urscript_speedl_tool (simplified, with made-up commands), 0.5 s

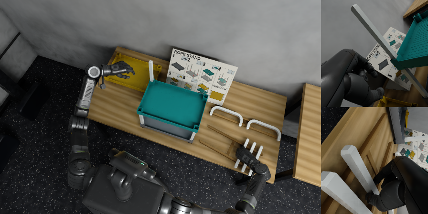R 503 1411 324, 31 80 52, -86 0 51, 5, tips 15 32 125, 16 60 126, 7 44 74, -10 40 66, -22 39 60. L -176 1131 711, 48 86 16, -82 50 -26, 12, tips 15 -28 124, 15 -66 125, 6 -44 74, -10 -40 66, -22 -39 60. Base. Camera 1437, 0 91 41, 100 0 0

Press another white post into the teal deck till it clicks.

right: speedl(in_tool([-0.056, 0.009, -0.067, 0.01, 0.02, 0.04]), a=5)
right: rq_move(255)
right: set_thumb([0.002, 0.014, -0.004])
right: set_index([0.002, -0.013, -0.004])
right: set_middle([0.000, 0.002, -0.010])
right: set_ring([0.000, 0.000, -0.011])
right: set_little([0.002, -0.001, -0.011])
left: speedl(in_tool([0.000, 0.000, 0.000, 0.00, 0.00, 0.00]), a=5)
left: rq_move(224)
left: set_thumb([0.000, 0.000, 0.000])
left: set_index([0.000, 0.000, 0.000])
left: set_middle([0.000, 0.000, 0.000])
left: set_ring([0.000, 0.000, 0.000])
left: set_little([0.000, 0.000, 0.000])
set_base([0.000, 0.000, 0.000])
